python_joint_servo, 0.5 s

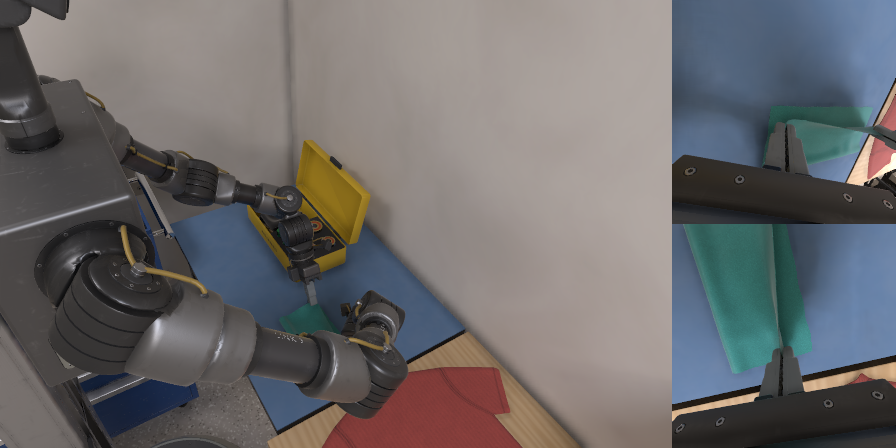R joints 52 18 -90 66 -51 -20 36, 502 -120 36, 6 21 -98, 100 -1 6, 2. L joints 38 13 -48 49 -62 -25 89, 520 105 37, 0 -42 -91, -6 -90 42, 1. Torso joints 931. Base. Camera 88 -672 1072, 41 64 -65, 85 -52 3
right.servo_j([0.905, 0.318, -1.571, 1.148, -0.889, -0.344, 0.633])
right.gripper.move(0.002)
left.servo_j([0.668, 0.229, -0.830, 0.855, -1.086, -0.435, 1.558])
left.gripper.move(0.001)
torso.move(0.931)
base.move(0.000, 0.000, 0.000)

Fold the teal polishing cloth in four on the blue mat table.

right.servo_j([0.920, 0.261, -1.574, 1.003, -0.919, -0.259, 0.590])
right.gripper.move(0.000)
left.servo_j([0.709, 0.175, -0.857, 0.738, -1.044, -0.473, 1.558])
left.gripper.move(0.000)
